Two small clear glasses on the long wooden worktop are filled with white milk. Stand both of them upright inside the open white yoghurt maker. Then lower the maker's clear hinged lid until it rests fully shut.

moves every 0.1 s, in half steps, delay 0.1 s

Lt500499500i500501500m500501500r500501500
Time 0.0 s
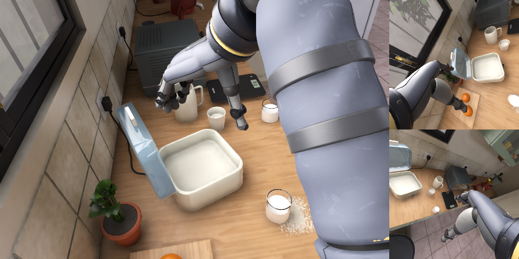C542 R578540407500600500421500562096t515488623i521606624m504606625r487607622l472604602e646505455 L499564333500600500579500438096t515512623i521394624m504394625r487393622l472396602e536564257

L505504502500498500500t500491501i500509501m500509500r500509500l500507504
L513512505500494500500i500508501m500512500r500512500l500509505
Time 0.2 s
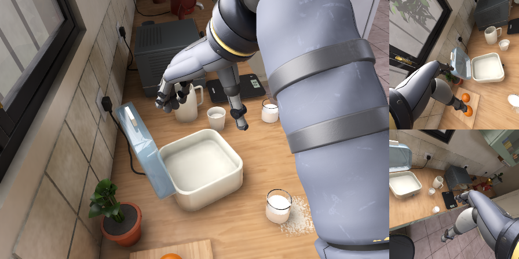C542 R578540407500600500421500562096t515488623i521606624m504606625r487607622l472604602e646505455 L499564333500600500579500438096t515512623i521395624m504394625r487393622l472396602e536564257

L524524508500488500500t500492501i500507501m500505500r500505500l500505502
L535536512500480500500t500496500i500504500m500504500r500504500l501503501
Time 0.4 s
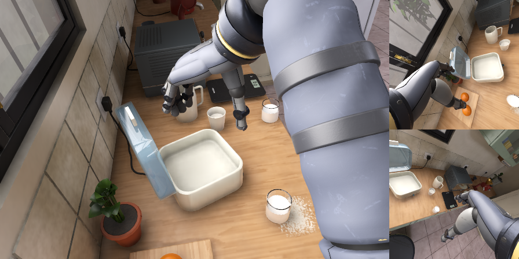C542 R578540407500600500421500562096t515488623i521606624m504606625r487607622l472604602e646505455 L501566334500600500581500441085t515504624i521403625m504403625r488403622l472403606e537564257

L540542514500472500500t500489501i500506501
L543544515500466500500t500499500i500501500l500501501
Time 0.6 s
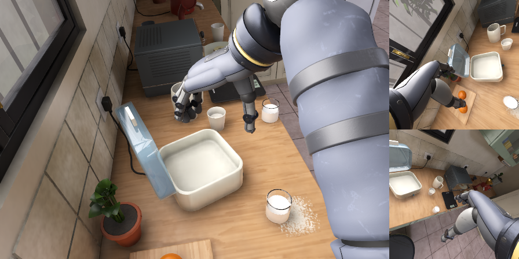C542 R578540407500600500421500562096t515488623i521606624m504606625r487607622l472604602e646505455 L504569335500600500584500446082t515502624i521405626m504403625r488403622l472404606e538564255

L541546516500462500500t500501500l500502501
L538546515500462500500l500501500
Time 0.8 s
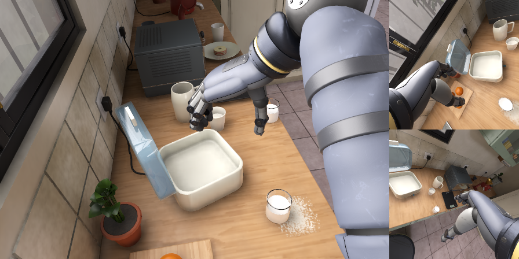C542 R578540406500600500421500562096t515488623i521606624m504606625r487607622l472604602e646505455 L509574337500600500590500457075t515497625i521407626m504405625r488405622l472404606e538565256

L536542514500464500500
L533542513499464498500l500499500e472512538
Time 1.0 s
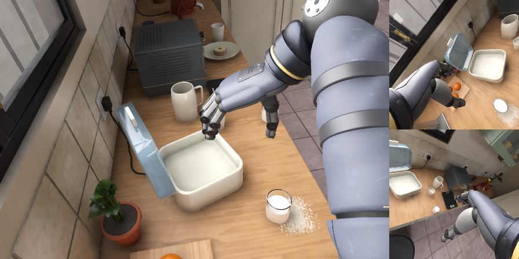C542 R578540407500600500421500562096t515488623i521606624m504606625r487607622l472604602e646505455 L514580339500600500596500474079t515500625i521406626m504406625r488405622l472406607e535566258

L529538510499464498500e473508540
L527534509500468500500e479492530
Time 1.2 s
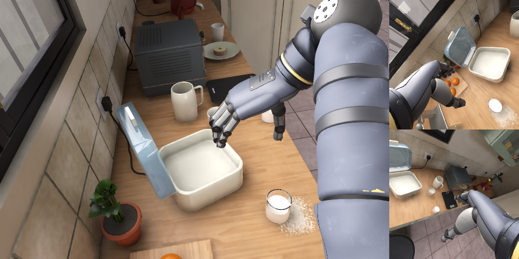C542 R578540407500600500421500562096t515488623i521606624m504606625r487607622l472604602e646505455 L517584340500600500599500487079t515500625i521406626m504406625r488405622l472404607e533568262

L525534510500470500500e484466521
Re500500500 L525534510500470500500e485452520
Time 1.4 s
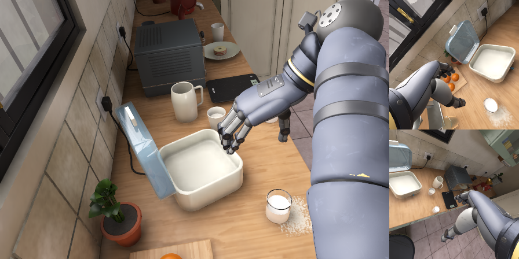C542 R578540407500600500421500562096t515488623i521606624m504606625r487607622l472604602e646505455 L520588341500600500600500499079t515500625i521406626m504406625r488405622l472405607e530568265

Re500500500 L524536508499468498500e485450525
L527542509499466498500e481450534
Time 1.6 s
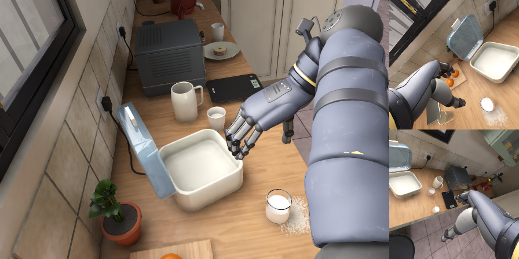C542 R578540407500600500421500562096t515488623i521606624m504606625r487607622l472604602e646505455 L523592342499600500599500511079t515500625i521406626m504406625r488405622l472405607e529562268

L528548511500464500500e478452542
L529554510500464500500e477462553
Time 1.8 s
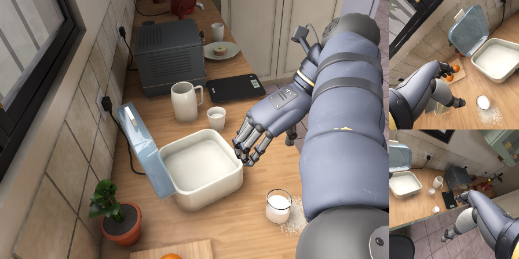C542 R578540406500600500421500562096t515488623i521606624m504606625r487607622l472604602e646505455 L526597343500600500597500524079t515500625i521406626m504406625r488405622l472405607e527557271

L529558508499462498500e476476561
L529568510499464498500e476484570
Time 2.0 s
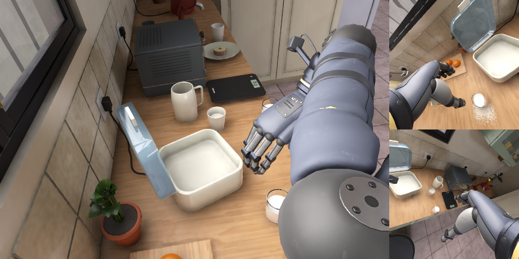C542 R578540407500600500421500562096t515488623i521606624m504606625r487607622l472604602e646505455 L529603344500600500593500537079t515500625i521406626m504406625r488405622l472405607e524553277

L529578510500468500500e480482572
L524576508500478500500e485484565
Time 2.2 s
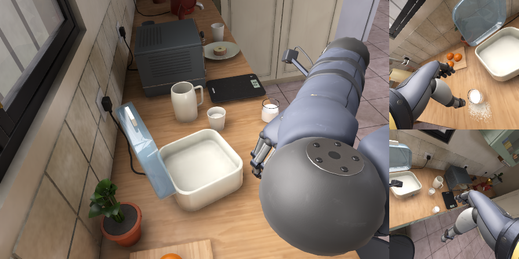C542 R578540407500600500421500562096t515488623i521606624m504606625r487607622l472604602e646505455 L532611345500600500587500549079t515500625i521406626m504406625r488405622l472405607e522551285

L519568506e489496550
L512552503e492508529
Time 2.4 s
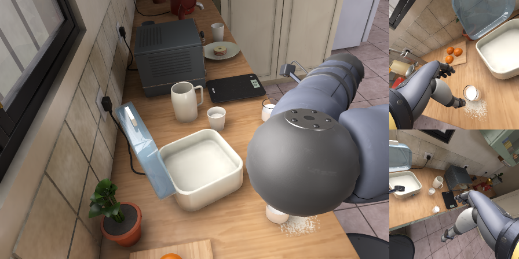C542 R578540407500600500421500562096t515488623i521606624m504606625r487607622l472604602e646506455 L534619346500600500584500554079t515500625i521406626m504406625r488405622l472405607e520549292

L506534499e495512513
L502516499
